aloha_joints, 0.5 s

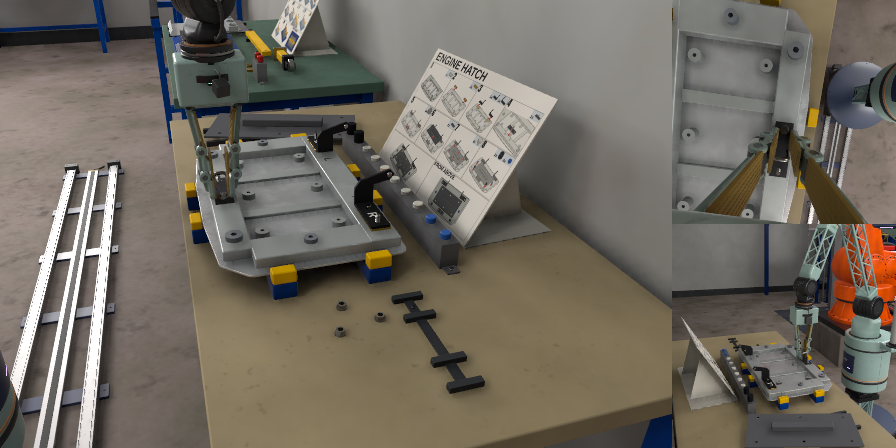R joints -21 23 130 -1 27 -69, 541 191 89, -1 -1 -100, -100 0 1, 22. Torso joints 22. Camera 468 -842 558, 24 84 -48, 96 -28 0
[-0.362, 0.407, 2.272, -0.014, 0.472, -1.197, 0.13, 0.022]

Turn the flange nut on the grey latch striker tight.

[-0.329, 0.405, 2.276, 0.003, 0.463, -1.244, 0.13, 0.022]
